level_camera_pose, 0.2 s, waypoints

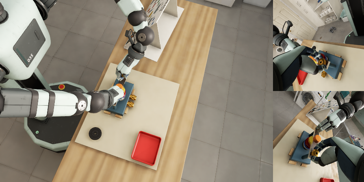R -50 807 345, -2 100 1, 65 0 76, 19, tips 12 23 104, 20 54 105, 5 56 105, -8 35 48. L -11 805 463, 0 100 0, 68 0 73, 20, tips 12 -23 104, 20 -55 106, 6 -56 105, -9 -35 48. Base. Camera 936, 5 90 43, 100 -5 0
R488702336498600501565500576019t500500500i500500500m500500500r500500500 L497701366500600500568500573020t500500500i500500500m500500500r500500500 B500500500

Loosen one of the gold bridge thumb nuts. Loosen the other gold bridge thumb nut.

R488701336498600501517500599004t503521493i498489496m500491497 L497701365500600499522501597005t503479493i498511497m499509497
